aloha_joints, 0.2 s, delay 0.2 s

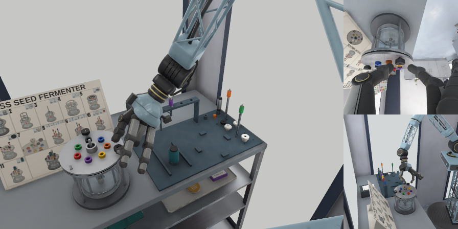R joints -2 39 19 117 56 41 135, 553 362 211, -21 67 -71, -97 -25 5, 36, tips 0 -31 175, 30 125 157, 0 29 178, -30 125 157. Torso joints 646. Camera 2 285 690, 81 -12 -58, -16 -99 -1
[-0.034, 0.687, 0.335, 2.038, 0.981, 0.709, 2.362, 0.24, 0.000, -0.031, 0.175, 0.030, 0.125, 0.157, 0.000, 0.029, 0.178, -0.030, 0.125, 0.157, 0.646]

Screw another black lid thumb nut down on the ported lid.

[-0.229, 0.679, 0.204, 1.878, 0.603, 0.864, 2.494, 0.24, 0.000, -0.031, 0.175, 0.030, 0.124, 0.157, 0.000, 0.029, 0.178, -0.030, 0.124, 0.157, 0.646]
